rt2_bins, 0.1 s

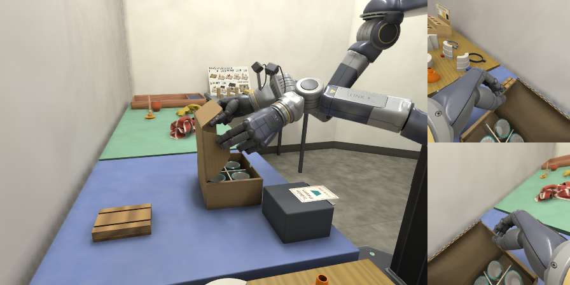R 691 -116 179, 75 34 -57, 45 -89 5, 0, tips 18 40 125, 24 56 126, 6 53 125, -10 43 56, -22 42 51. L 697 69 179, 72 -39 -57, -50 -86 -5, 0, tips 17 -36 125, 24 -53 126, 6 -49 125, -10 -43 56, -22 -41 51. Base. Camera 832 635 374, -18 -93 -32, -98 19 -1

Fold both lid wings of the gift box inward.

0 124 130 125 128 123 129 255 127 128 128 128 129 128 128 129 129 128 128 128 128 128 128 124 126 126 128 123 128 255 128 128 128 128 128 128 128 127 128 128 128 128 128 128 128 128 128 128
